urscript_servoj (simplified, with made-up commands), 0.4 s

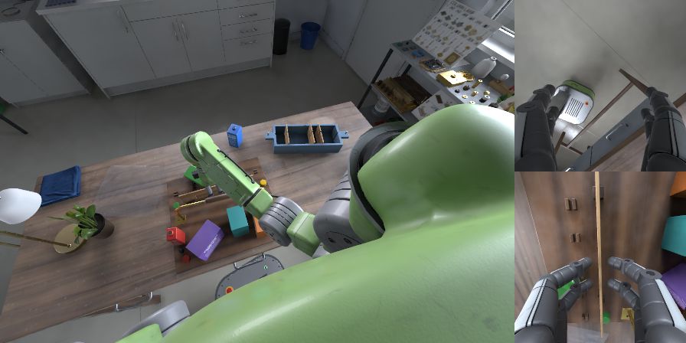R joints -20 -13 57 63 129 136 -19, 464 -56 72, 0 0 -100, -98 21 0, 21, tips 19 -19 146, 18 19 147, -18 19 146, -18 -19 146. L joints 93 -22 79 51 126 140 -120, 63 598 124, 0 0 -100, 89 45 0, 126, tips 18 74 147, 18 -74 147, -18 -74 147, -18 74 147. Torso joints 801. Base. Head -30 60. Camera 89 -31 771, 43 -25 -87, -50 -87 0
right: servoj([-0.3531, -0.2233, 0.9950, 1.0970, 2.2442, 2.3805, -0.3340])
right: rq_move(212)
right: set_thumb([0.019, -0.019, 0.146])
right: set_index([0.018, 0.019, 0.147])
right: set_middle([-0.018, 0.019, 0.146])
right: set_ring([-0.018, -0.019, 0.146])
left: servoj([1.6156, -0.3767, 1.3808, 0.8962, 2.2029, 2.4411, -2.0884])
left: rq_move(0)
left: set_thumb([0.018, 0.074, 0.147])
left: set_index([0.018, -0.074, 0.147])
left: set_middle([-0.018, -0.074, 0.147])
left: set_ring([-0.018, 0.074, 0.147])
set_torso([0.801])
set_base([0.000, 0.000, 0.0000])
set_head([-0.5230, 1.0468])

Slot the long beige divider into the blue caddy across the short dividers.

right: servoj([-0.3531, -0.2215, 0.9923, 1.0971, 2.2459, 2.3781, -0.3325])
right: rq_move(238)
right: set_thumb([0.019, -0.013, 0.146])
right: set_index([0.018, 0.011, 0.146])
right: set_middle([-0.018, 0.013, 0.146])
right: set_ring([-0.018, -0.013, 0.146])
left: servoj([1.6155, -0.3779, 1.3817, 0.8970, 2.2026, 2.4415, -2.0886])
set_base([0.000, 0.000, -0.0001])
